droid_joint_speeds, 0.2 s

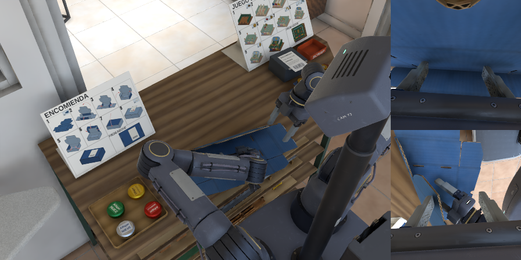R joints 79 70 113 125 -62 89 -33, 333 -226 144, 9 42 -90, -99 12 -5, 75. L joints 0 85 50 121 -149 84 110, 417 -113 18, 74 -29 -61, 37 93 0, 90. Torso joints 541. Base. Camera -222 480 1150, 54 -36 -76, -59 -81 -3

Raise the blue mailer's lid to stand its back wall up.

[-0.50, -0.30, -0.16, -0.88, 0.20, 0.21, 0.14, 0.32, 0.00, -0.02, 0.03, 0.01, 0.03, 0.01, -0.01, 0.18, -0.012, 0.000, 0.000, 0.00]
